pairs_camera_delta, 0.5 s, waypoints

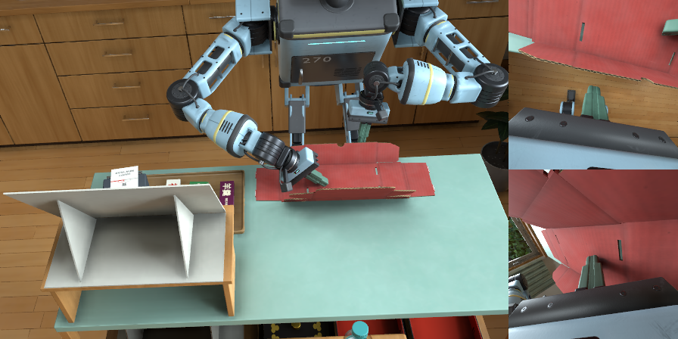R 197 34 1579, 76 43 48, -65 53 55, 0. L 322 -88 1655, -8 82 57, -100 -7 -3, 0. Base. Camera 1184, -6 -69 -72

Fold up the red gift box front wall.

R: position x=+2 y=+8 z=+11 rotation rx=+0.6 ry=-1.1 rz=+0.8 grip=+1 | L: position x=+78 y=+28 z=-17 rotation rx=+11.3 ry=+0.0 rz=+0.3 grip=+1 | base forward=+0 left=+0 turn_left=+0.0
